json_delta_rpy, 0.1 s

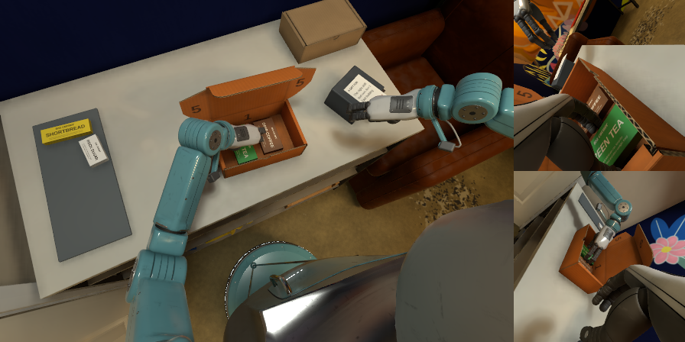R 432 -249 892, 35 -4 -94, 35 93 9, 35, tips 15 22 124, 21 72 126, 4 72 125. L 499 39 771, 30 1 -95, -3 100 0, 65, tips 15 -7 125, 21 -86 125, 4 -87 126. Base. Camera 207 145 1454, 28 -17 -95, -30 -95 8

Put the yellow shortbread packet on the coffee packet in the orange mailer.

{"left": {"position": {"x": 0.0, "y": 0.0, "z": 8.0}}}
